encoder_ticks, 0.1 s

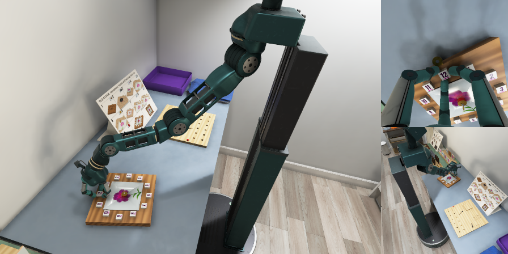R joints -34 39 45 11 -45 163, 545 330 39, 0 1 -100, -70 -71 0, 25, tips 0 -21 152, 16 10 152, -19 11 152. Torso joints 718. Base. Camera 118 841 857, 12 -79 -60, -97 -21 9
1663,2496,2558,2172,1534,3908,25,0,-21,152,16,10,152,-19,11,152,718,0,0,2048

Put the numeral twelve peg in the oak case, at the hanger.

1663,2493,2572,2170,1525,3911,33,0,-26,152,21,13,152,-23,13,152,718,0,0,2048
